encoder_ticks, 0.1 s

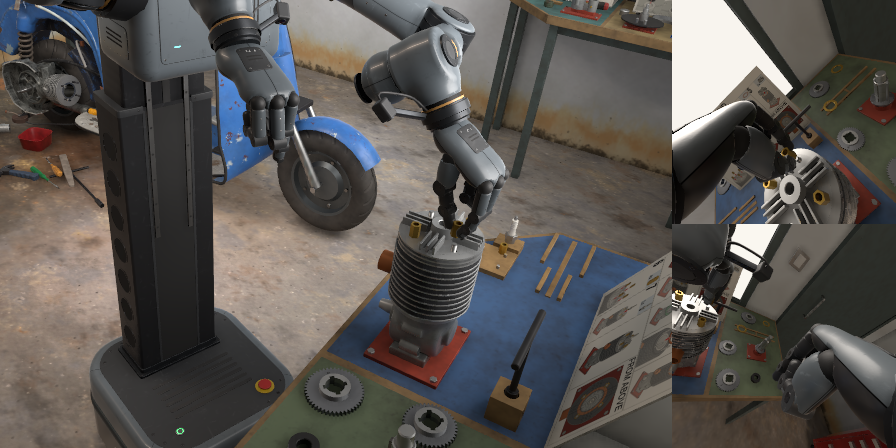R joints 91 83 -73 132 -116 78 -97, 475 -134 344, 13 -2 -99, 98 -14 13, 0, tips 24 44 81, 23 47 124, 6 44 75, -13 41 67. L joints 61 37 -57 99 35 -89 74, 648 54 263, 0 0 -100, -99 -17 0, 1, tips 17 -34 124, 24 -57 125, 6 -45 63, -14 -43 56. Torso joints 707. Base. Camera 1098 -606 755, -60 58 -55, 65 76 9
3079,2991,1221,3553,733,2940,940,0,24,44,81,23,47,124,6,44,75,-13,41,67,2739,2471,1401,3170,2450,1038,2895,1,17,-34,124,24,-57,125,6,-45,63,-14,-43,56,707,0,0,2048

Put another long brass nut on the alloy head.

3079,2990,1221,3552,733,2941,940,0,23,44,80,24,46,124,6,43,75,-13,41,66,2736,2470,1400,3169,2446,1042,2896,1,20,-44,120,23,-47,121,6,-45,63,-13,-42,57,707,0,0,2048
